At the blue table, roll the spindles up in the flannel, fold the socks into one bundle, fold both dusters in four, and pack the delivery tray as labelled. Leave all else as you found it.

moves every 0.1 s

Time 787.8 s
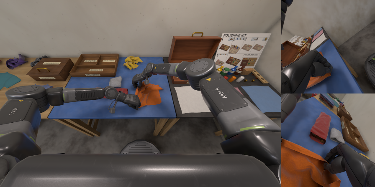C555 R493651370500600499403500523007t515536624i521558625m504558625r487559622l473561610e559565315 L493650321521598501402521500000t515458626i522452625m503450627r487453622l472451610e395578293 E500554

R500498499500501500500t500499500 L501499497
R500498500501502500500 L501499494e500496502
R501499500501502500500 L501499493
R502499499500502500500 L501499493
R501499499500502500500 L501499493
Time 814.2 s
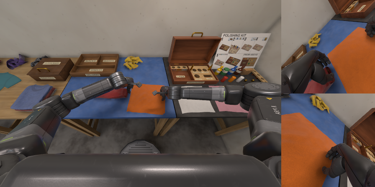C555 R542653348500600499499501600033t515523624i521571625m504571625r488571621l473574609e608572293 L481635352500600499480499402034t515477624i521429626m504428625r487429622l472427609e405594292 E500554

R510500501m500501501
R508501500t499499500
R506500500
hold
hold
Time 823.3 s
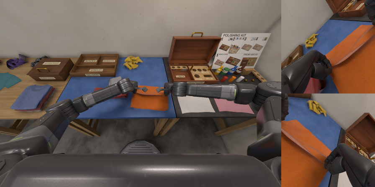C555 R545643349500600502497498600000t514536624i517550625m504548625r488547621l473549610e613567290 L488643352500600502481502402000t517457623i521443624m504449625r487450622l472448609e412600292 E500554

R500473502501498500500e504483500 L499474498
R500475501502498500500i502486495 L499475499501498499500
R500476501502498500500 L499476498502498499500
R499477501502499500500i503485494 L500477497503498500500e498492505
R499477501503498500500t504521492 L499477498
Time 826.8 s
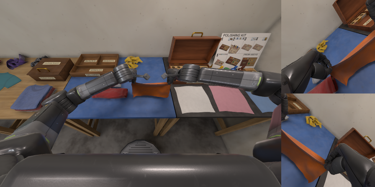C555 R546617355499599510491490599000t514535624i517549625m504547625r488547621l473549610e617556288 L488618355501599510488510401000t517457623i521443624m504449626r487450621l472448609e412592297 E500554

R500497509 L498497509
R500497508e498496503 L498497508
R500498504 L499498504
hold
hold
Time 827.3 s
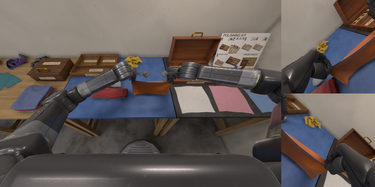C555 R546617358499599511491489599000t514535624i517549625m504547625r488547621l473549610e616555289 L488617357501599510488510401000t517457623i521443624m504449626r487450621l472448609e413591298 E500554

hold
hold
hold
R499499499
hold
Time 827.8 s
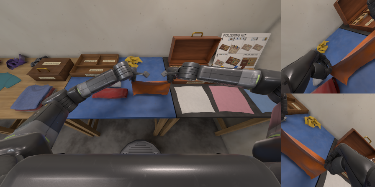C555 R546617357499599511491489599000t514535624i517549625m504547625r488547621l473549610e616555289 L488617357501599510488510401000t517457623i521443624m504449626r487450621l472448609e413591298 E500554

hold
hold
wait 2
R499498484 L499498484
R499497470 L499498470e491503494
R499497464499501500500 L499498464e491503494
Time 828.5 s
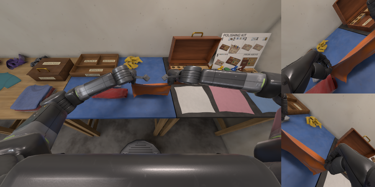C555 R546617351499599511491489599000t514535624i517549625m504547625r488547621l473549610e618555286 L488617351501599510488511401000t517457623i521443624m504449626r487450621l472448609e411592297 E500554

R499498466 L499498465499500500500
R499499469 L499498469
R499499472499500500500 L499499472
R499499476e505498493 L499500476499500500500
R499499478 L499499478
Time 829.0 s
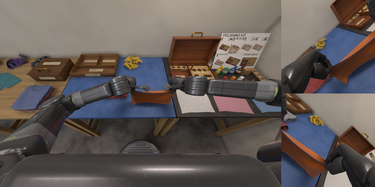C555 R546616335499600509492490599000t514535624i517549625m504547625r488547621l473549610e622556281 L488617335501600510489510401000t517457623i521443624m504449626r487450621l472448609e409595294 E500554

R499498480499500500500 L499499480499500500500
R500500480498500499500 L499500481498501500500
R499500483 L500500482
R499501484498500500500 L500500484499500500500
R499501486 L499501486498500500500
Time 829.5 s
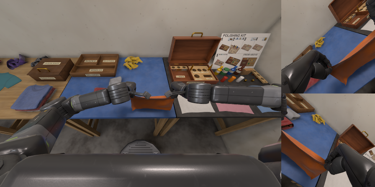C555 R546617327499600507492493599000t514535624i517549625m504547625r488547621l473549610e624556279 L488617326501600508488508401000t517457623i521443624m504449626r487450621l472448609e409597293 E500554

R500501488 L499501488
R499501491499500499500 L499502491499500501500
R499502494498500499500 L499502494499500501500
L499501497
hold
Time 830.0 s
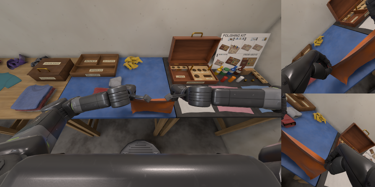C555 R546618322500600505492495600000t514535624i517549625m504547625r488547621l473549610e625557278 L488618322501600505488505401000t517457623i521443624m504449626r487450621l472448609e410598292 E500554

hold
hold
hold
hold
hold
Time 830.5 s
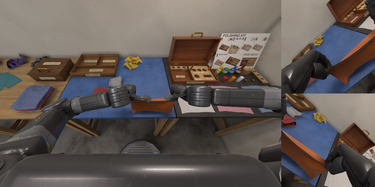C555 R546618323500600505492495600000t514535624i517549625m504547625r488547621l473549610e625557278 L488618322501600505488505401000t517457623i521443624m504449626r487450621l472448609e410598292 E500554

hold
hold
hold
hold
hold
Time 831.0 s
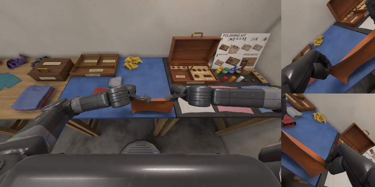C555 R546618323500600505492495600000t514535624i517549625m504547625r488547621l473549610e625557278 L488618322501600505488505401000t517457623i521443624m504449626r487450621l472448609e410598292 E500554

hold
hold
hold
hold
hold
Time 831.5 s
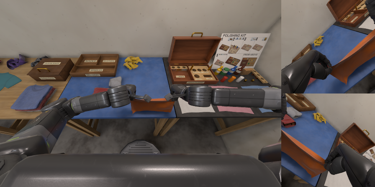C555 R546618323500600505492495600000t514535624i517549625m504547625r488547621l473549610e625557278 L488618322501600505488505401000t517457623i521443624m504449626r487450621l472448609e410598292 E500554

hold
hold
hold
hold
hold
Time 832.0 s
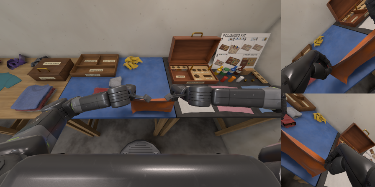C555 R546618323500600505492495600000t514535624i517549625m504547625r488547621l473549610e625557278 L488618322501600505488505401000t517457623i521443624m504449626r487450621l472448609e410598292 E500554

hold
hold
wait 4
R500501501500499500500 L500501501499499499500
R500503502499499500500 L500503503498499500500
R500505504498500500500 L500505505498500500500
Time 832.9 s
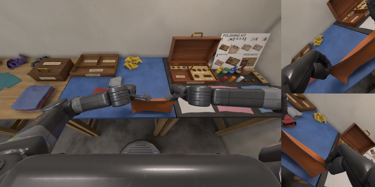C555 R546619323500600504491496599000t514535624i517549625m504547625r488547621l473549610e625557278 L488619323501600504489504401000t517457623i521443624m504449626r487450621l472448609e410598292 E500554

R500507506498500500500 L499506506498500500500
R499508508498500500500 L499508508498500500500e498498501
R499508509497500500500e496500506 L499509509497500500500
R499509511497500500500e496498507 L499510511497500500500
R499510514496500499500 L499511514496500500500
